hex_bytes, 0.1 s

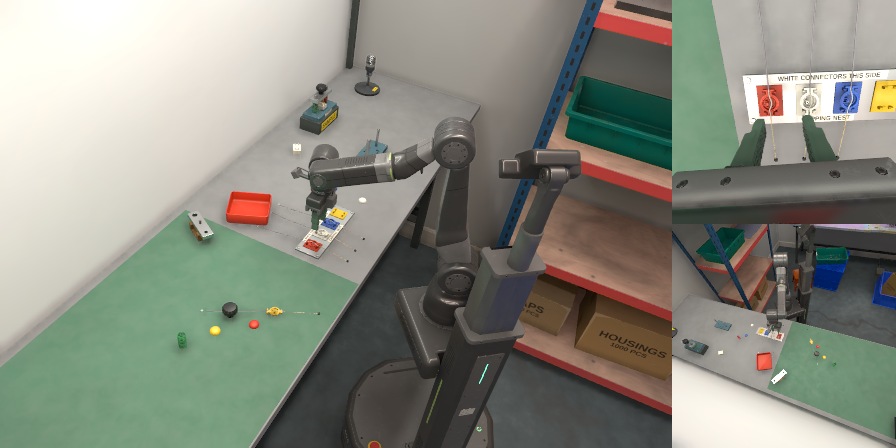R 42 1134 1305, 0 100 1, 41 0 91, 40. Base. Camera 1228, 5 66 75, 100 -8 0

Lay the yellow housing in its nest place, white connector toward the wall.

7FE6DD7DC80A801795A2A800800800
